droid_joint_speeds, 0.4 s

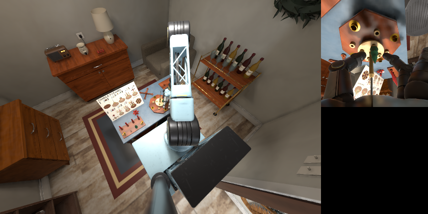R joints 33 64 -5 111 65 25 108, 526 -255 126, 11 31 -94, -88 47 5, 47, tips 0 -36 176, 30 125 157, 0 34 178, -30 123 158. Torso joints 757. Camera -6 166 1150, 40 -28 -87, -57 -82 0

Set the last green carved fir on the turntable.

[0.17, -0.28, 0.15, 0.41, 0.01, -0.17, -0.51, 0.68, 0.000, 0.000, 0.000, 0.000, 0.000, 0.000, 0.000, 0.000, 0.000, 0.000, 0.000, 0.000, 0.000]
